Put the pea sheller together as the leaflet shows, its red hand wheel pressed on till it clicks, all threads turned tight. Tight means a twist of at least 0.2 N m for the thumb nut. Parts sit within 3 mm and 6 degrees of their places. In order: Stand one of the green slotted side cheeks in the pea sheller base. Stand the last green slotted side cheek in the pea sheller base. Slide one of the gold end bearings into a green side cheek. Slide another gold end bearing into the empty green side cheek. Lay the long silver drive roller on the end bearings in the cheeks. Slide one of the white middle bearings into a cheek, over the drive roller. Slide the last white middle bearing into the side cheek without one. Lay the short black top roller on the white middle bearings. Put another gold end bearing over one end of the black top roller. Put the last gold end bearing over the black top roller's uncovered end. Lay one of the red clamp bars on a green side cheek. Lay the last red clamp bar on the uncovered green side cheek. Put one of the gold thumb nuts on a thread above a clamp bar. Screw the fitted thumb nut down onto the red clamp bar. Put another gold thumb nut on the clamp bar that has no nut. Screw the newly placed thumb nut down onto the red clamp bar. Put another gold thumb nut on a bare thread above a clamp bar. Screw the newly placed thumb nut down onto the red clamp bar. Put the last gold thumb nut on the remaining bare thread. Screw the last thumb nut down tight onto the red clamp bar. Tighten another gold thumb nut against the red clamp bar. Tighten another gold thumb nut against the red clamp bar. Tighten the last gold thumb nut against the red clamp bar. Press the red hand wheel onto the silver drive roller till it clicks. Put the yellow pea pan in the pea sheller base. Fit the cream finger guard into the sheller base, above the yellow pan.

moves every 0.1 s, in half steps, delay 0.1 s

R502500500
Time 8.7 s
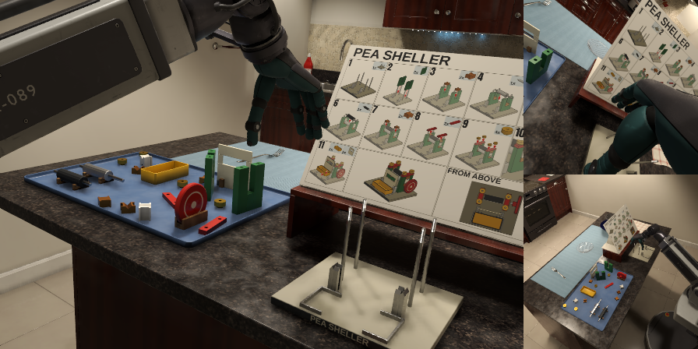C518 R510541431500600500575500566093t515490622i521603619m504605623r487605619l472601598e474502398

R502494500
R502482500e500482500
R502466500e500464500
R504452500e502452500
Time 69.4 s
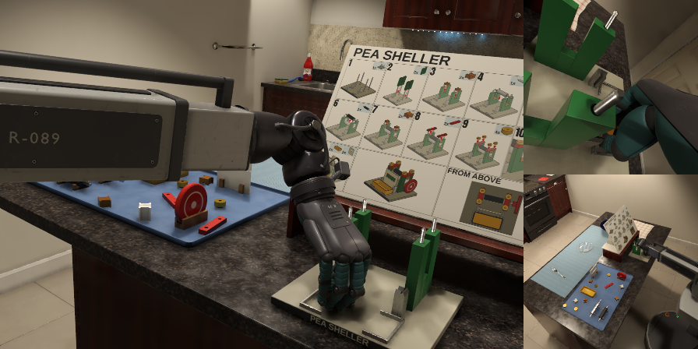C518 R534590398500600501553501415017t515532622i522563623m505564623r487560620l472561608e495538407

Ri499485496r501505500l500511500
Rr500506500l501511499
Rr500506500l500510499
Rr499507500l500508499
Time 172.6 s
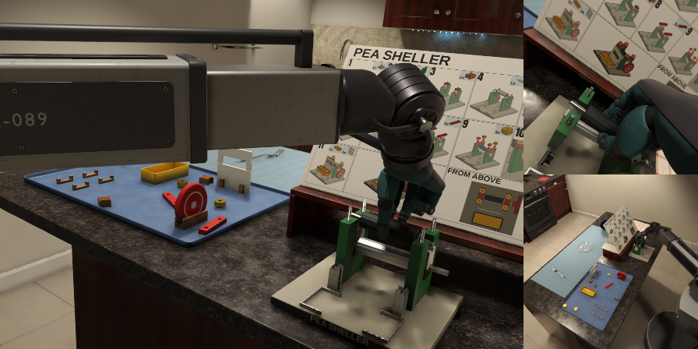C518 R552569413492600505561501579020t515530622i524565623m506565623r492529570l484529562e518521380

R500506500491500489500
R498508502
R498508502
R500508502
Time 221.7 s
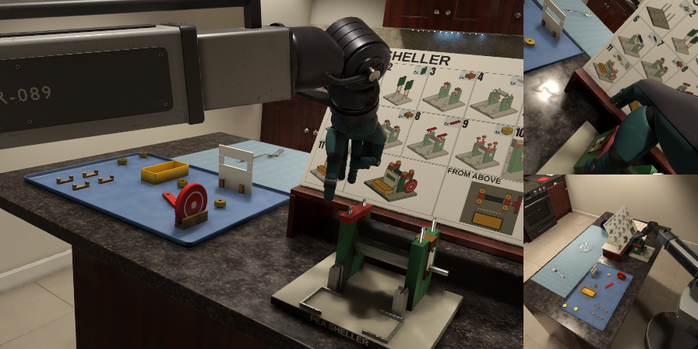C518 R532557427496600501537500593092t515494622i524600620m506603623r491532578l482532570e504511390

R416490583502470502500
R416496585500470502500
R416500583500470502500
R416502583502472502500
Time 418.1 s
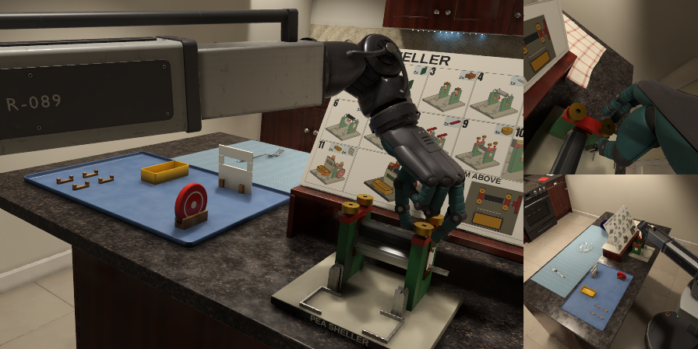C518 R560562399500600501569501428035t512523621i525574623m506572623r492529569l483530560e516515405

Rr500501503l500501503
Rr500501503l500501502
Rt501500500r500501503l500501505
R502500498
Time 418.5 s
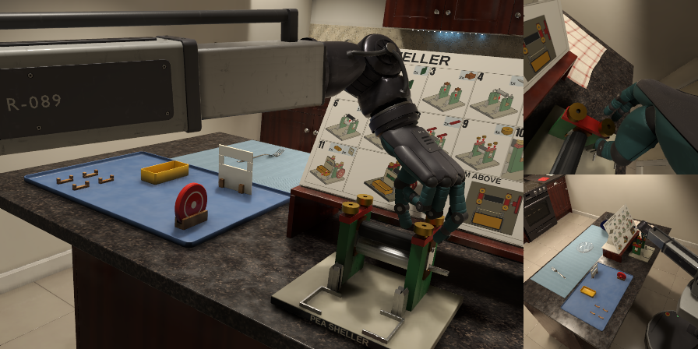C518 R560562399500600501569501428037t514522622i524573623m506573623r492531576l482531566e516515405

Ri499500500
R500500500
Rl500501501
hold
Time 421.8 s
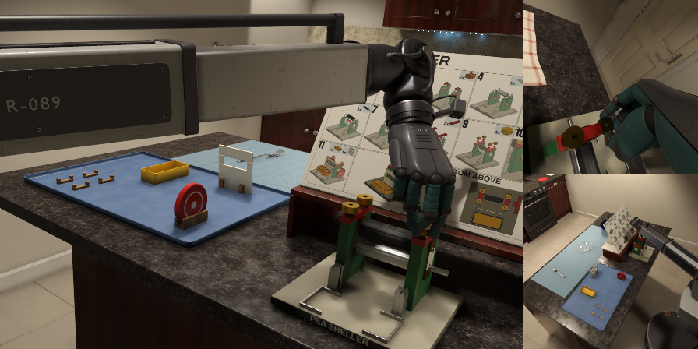C518 R559562399500600500507500400008t508537619i527562623m504558621r493529564l483531557e531515415

Rt511521491i495485496m501489495
Rt499500500i501500500m500499500r500500501
Rt500499500m500500499r500500501
R506500504i500500499m500500499r500500499
Rt501500500i499500500m500500499r500500499
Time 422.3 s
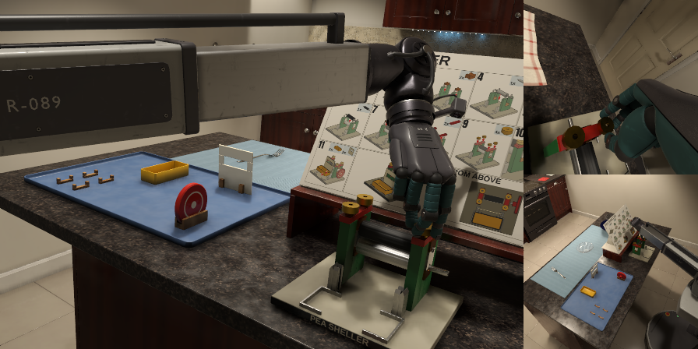C518 R559562399500600500507500400013t506535620i528564623m504560622r493529565l483531557e532515416

Rt501499500i499501500
Rt502495500i500505500m500503500r500500501
Rt506488501i499510500m501509500r499500503l500499505
Rt508485501i497512499m501515500r499501509l500501508
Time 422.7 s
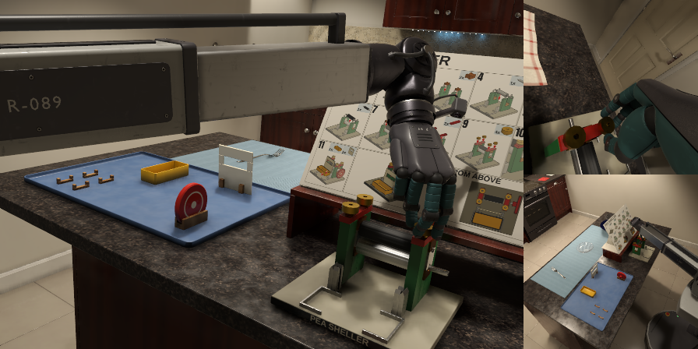C518 R559562399500600500507501400019t507532620i528568623m504563622r493529565l483530557e532514416

Rt506491502i497507500m503514500l500501506
Ri498502500m502505500r499501506l500502508
Rt501500501i499498501m501499501r499502504
Rr500501503l500501506
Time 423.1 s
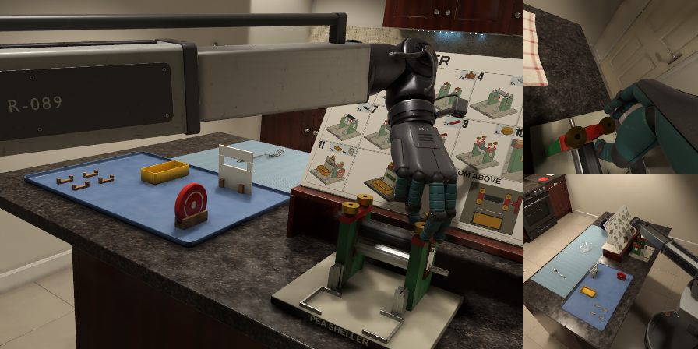C518 R560562400500600501507501400041t514520622i525576623m506577622r491530575l482531566e532514416

Ri499498500r500501502l500501502
R500490500500498500500m500499500l500501502
R498474502500494500500
R494470504500486500500
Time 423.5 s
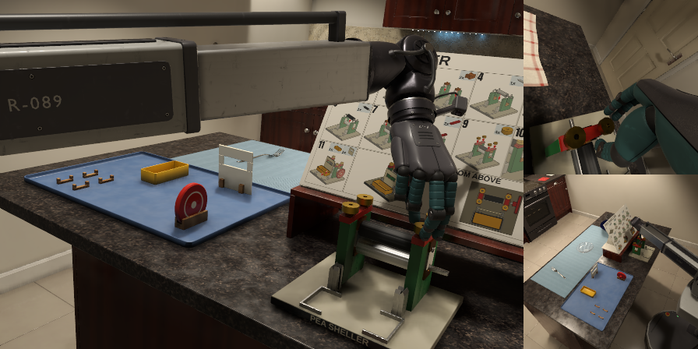C518 R560561400500600501508501400039t514521622i524574623m506574623r491531578l482532569e532514416

R491482509500474500500l500500501
R485492511500464500500
R483498513500460500500
R483500513500462500500
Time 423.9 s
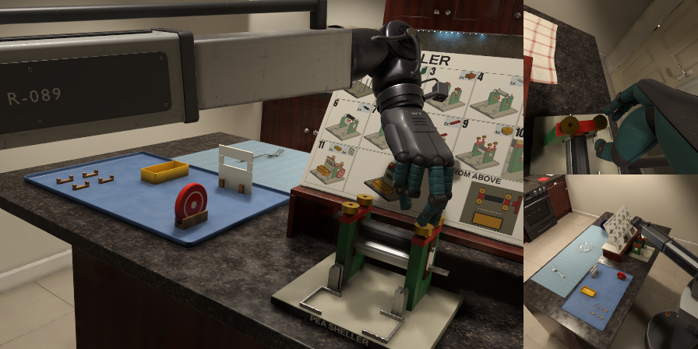C518 R557557401500600501528501404039t514521622i524574623m506574623r491531578l482532570e525510415

R485500513502462500500
R485500511502462500500
R483500511500462498500
R483500513500462498500
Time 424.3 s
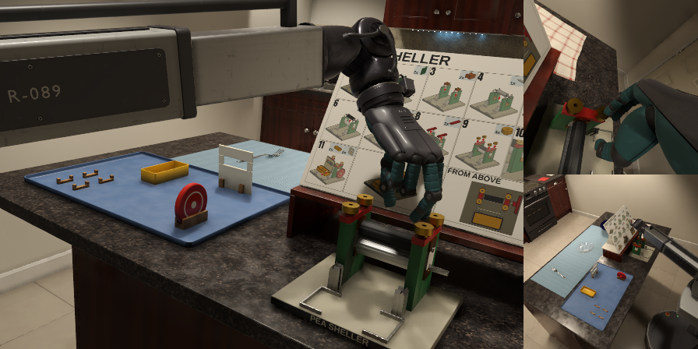C518 R553557404499600501553501415039t514521622i524574623m506574623r491531578l482532570e516510413

R485500513500462500500
R485500511500462500500
R485500511502460500500
R485500511502462500500
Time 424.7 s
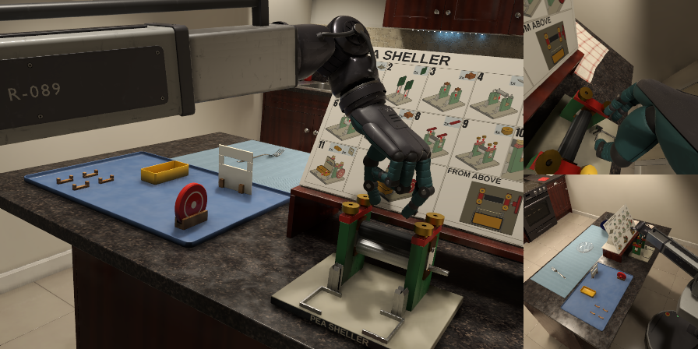C518 R550557407499600500574501433039t514521622i524574623m506574623r491531578l482532570e507510410

R485500513500462500500
R483500513500462498500
R483500513502462498500
R485500511502462500500
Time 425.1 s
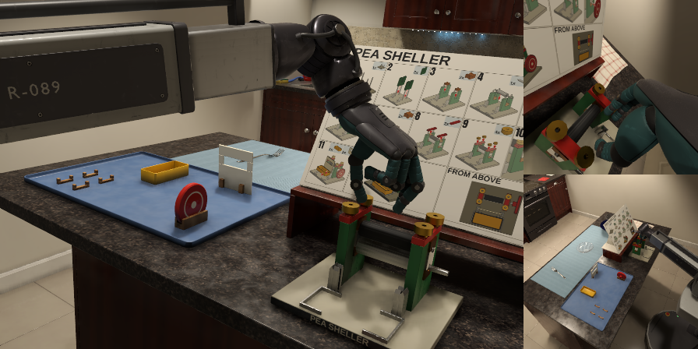C518 R546557409500600500590500456039t514521622i524574623m506574623r491531578l482532570e499511406

R485500511500460500500
R485500511500460500500
R485500513502462500500
R485498513502462500500
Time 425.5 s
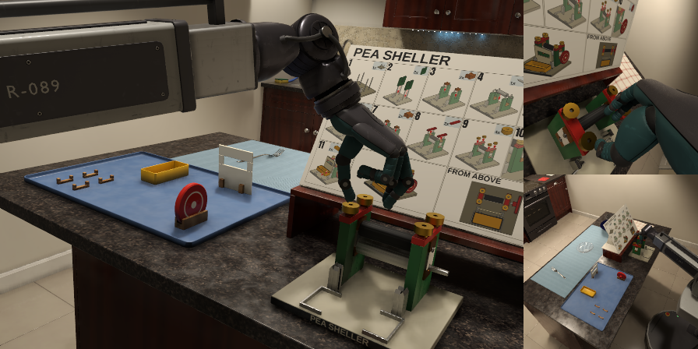C518 R543557412500600500599500483039t514521622i524574623m506574623r491531578l482532570e494511401

R483500513502462500500
R485502511500462500500
R485506511500462500500
R489516509502472500500
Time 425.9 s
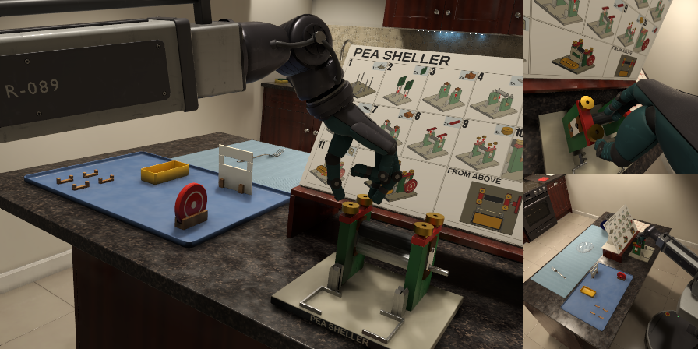C518 R539557414500600500599500511039t514521622i524574623m506574623r491531578l482532570e491511396

R494528504502486500500
R500528502
R502516502500498500500
hold
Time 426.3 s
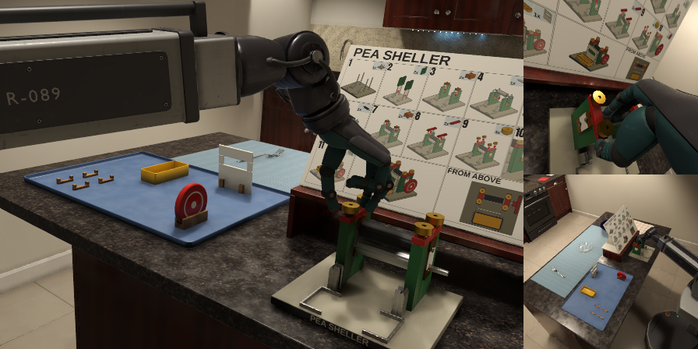C518 R538562415500600501598500521039t514521622i524574623m506574623r491531578l482532570e490515394

hold
Rt501502500i500498500m500498500
R502502500t501505500i500494500m500495500
Rt500508500i500491500m500492500
Rt500510500i500490500m500490500
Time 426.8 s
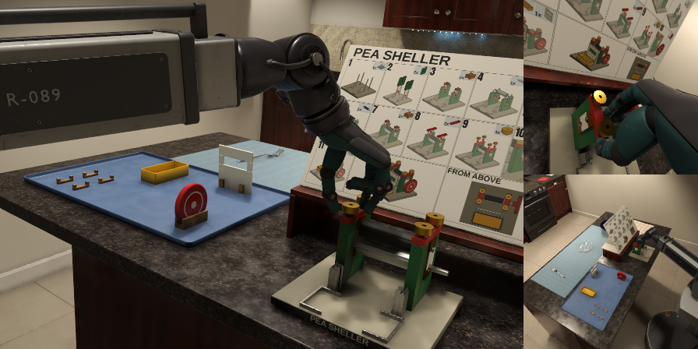C518 R538562415500600501598500522032t515524622i524570623m506571623r491531578l482532570e490515394

Rt500510500i500494500m500495500
Rt500501500i500495499m500495500
Rt501505498m500498499
Rt502516494i498491498m500492497r500499496l501500498
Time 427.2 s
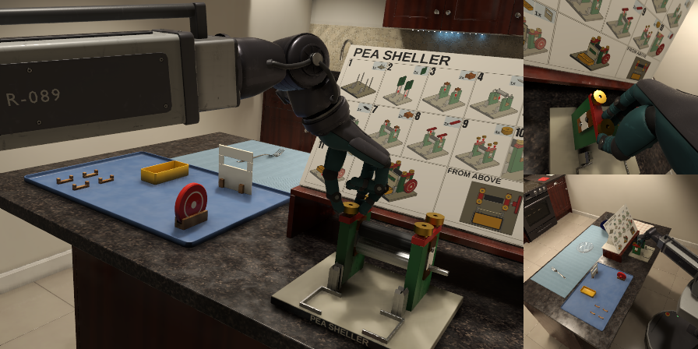C518 R538562415500600501598500522020t515529623i524564623m506564623r491531578l482532570e490515394

Rt503527488i498486496m500488494l501499496
R500500500500502500500t504529487i498485496m499487494r500499496l502499496
R502500500500516500500i497484495m499487494r500499496l502499496
R502500502500532502500r500499496l502500496
R502500502500548502500m500487494r500499496l501499496
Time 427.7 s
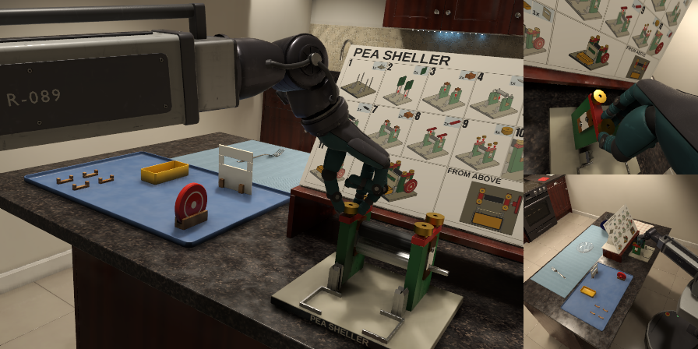C518 R538562415500600501598500517016t514531621i524562623m505562622r492530574l483531565e489515395

R502500500500562502500r500499496l501499496
R502500498498568500500t508525489i498486496m500488495r500499496l500499496
R502500500498568500500t510526489i498485496m500487495r500499496
R502500500498568502500t512528488m500486494r500499496
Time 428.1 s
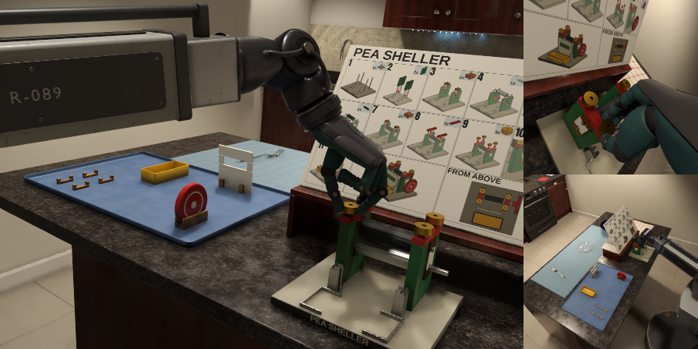C518 R538562415500600501597500477015t509532621i523561623m506562622r492529570l484530560e489515404

R502500500500564502500m499485493r500500496l500501499
R500500502500542502500t516526488i497487496r500500496
Rt518523491i497489497m499489495l500501499
Rt519520492i497490497m500491496r500500497
